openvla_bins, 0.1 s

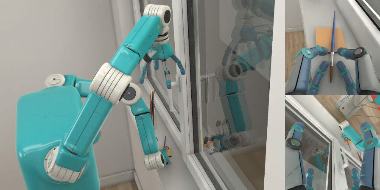R 67 -64 1413, 10 86 50, -25 -47 85, 126, tips 0 -72 123, 72 0 123, 0 72 123, -72 0 123. L 91 281 1911, 20 6 98, 55 -84 -6, 29, tips 0 21 123, 22 0 123, 0 -21 123, -21 0 123. Camera 1237, -10 -86 -50

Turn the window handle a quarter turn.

129 133 135 139 127 122 221 128 131 128 125 128 128 128 125 128 131 128 128 126 124 123 128 128 128 60 128 128 128 128 128 128 128 128 128 128 128 128
